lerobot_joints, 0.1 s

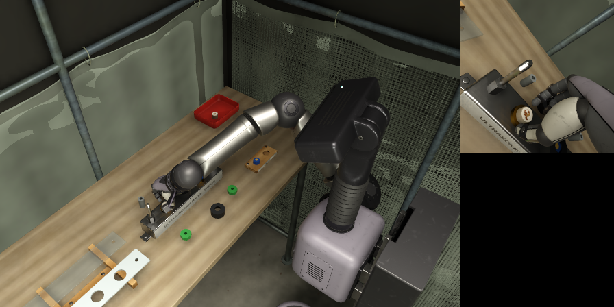R joints 130 3 63 93 -88 -63 89, 497 123 70, 0 0 -100, 100 -1 0, 20, tips 13 16 105, 13 62 106, 5 36 62, -8 34 55. Torso joints 648. Base. Camera -94 566 977, 44 -55 -71, -79 -62 -1
{"j1.pos": 130.2, "j2.pos": 3.0, "j3.pos": 62.8, "j4.pos": 93.0, "j5.pos": -88.0, "j6.pos": -63.3, "j7.pos": 88.9, "grip.pos": 25, "thumb_x.pos": 12.6, "thumb_y.pos": 16.3, "thumb_z.pos": 104.6, "index_x.pos": 12.7, "index_y.pos": 62.3, "index_z.pos": 105.7, "middle_x.pos": 5.3, "middle_y.pos": 36.3, "middle_z.pos": 61.8, "ring_x.pos": -8.2, "ring_y.pos": 33.8, "ring_z.pos": 55.3, "t1.pos": 647.6, "forward.pos": 0.0, "left.pos": 0.0, "turn_left.pos": 0.0}

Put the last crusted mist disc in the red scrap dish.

{"j1.pos": 129.8, "j2.pos": 2.6, "j3.pos": 62.0, "j4.pos": 93.5, "j5.pos": -88.8, "j6.pos": -62.3, "j7.pos": 90.1, "grip.pos": 25, "thumb_x.pos": 12.7, "thumb_y.pos": 16.3, "thumb_z.pos": 104.6, "index_x.pos": 12.6, "index_y.pos": 62.2, "index_z.pos": 105.7, "middle_x.pos": 5.2, "middle_y.pos": 36.4, "middle_z.pos": 62.0, "ring_x.pos": -8.2, "ring_y.pos": 33.8, "ring_z.pos": 55.4, "t1.pos": 647.6, "forward.pos": 0.0, "left.pos": -0.1, "turn_left.pos": 0.0}
